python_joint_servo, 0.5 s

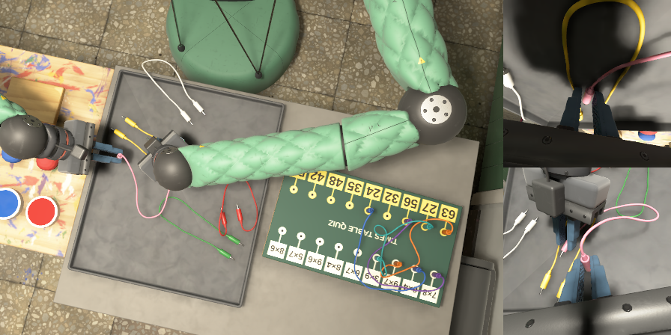R joints 89 69 -101 122 -71 48 -43, 641 -229 87, 6 64 -77, 100 -9 0, 11. L joints 88 22 -103 104 -68 59 118, 607 -152 21, -37 -38 -85, 72 -70 0, 16. Torso joints 580. Base. Camera 801 86 1137, -13 0 -99, -1 100 0
right.servo_j([1.559, 1.200, -1.758, 2.130, -1.231, 0.837, -0.750])
right.gripper.move(0.011)
left.servo_j([1.528, 0.378, -1.799, 1.821, -1.178, 1.023, 2.064])
left.gripper.move(0.016)
torso.move(0.580)
base.move(0.000, 0.000, 0.000)

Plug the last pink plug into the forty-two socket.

right.gripper.move(0.000)
left.gripper.move(0.000)
